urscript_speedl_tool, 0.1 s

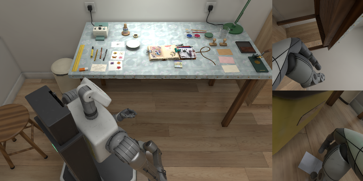R 17 1641 754, 0 100 0, -75 0 66, 33, tips 14 17 124, 16 84 125, 6 47 80, -11 44 71. L -20 1163 804, 75 -42 -51, -60 -10 -80, 2, tips 16 -37 134, 17 -64 136, 7 -47 80, -11 -44 71. Camera 1666, 0 75 67, 100 0 0

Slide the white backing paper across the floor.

speedl(in_tool([0.004, 0.002, 0.036, 0.00, 0.00, 0.00]), a=5) # right
rq_move(180) # right
set_thumb([-0.006, -0.002, 0.014]) # right
set_index([0.000, 0.000, 0.000]) # right
set_middle([0.000, 0.000, 0.000]) # right
set_ring([0.000, 0.000, 0.000]) # right
speedl(in_tool([0.000, 0.000, 0.000, 0.00, 0.00, 0.00]), a=5) # left
rq_move(249) # left
set_thumb([0.000, 0.000, 0.000]) # left
set_index([0.000, 0.000, 0.000]) # left
set_middle([0.000, 0.000, 0.000]) # left
set_ring([0.000, 0.000, 0.000]) # left
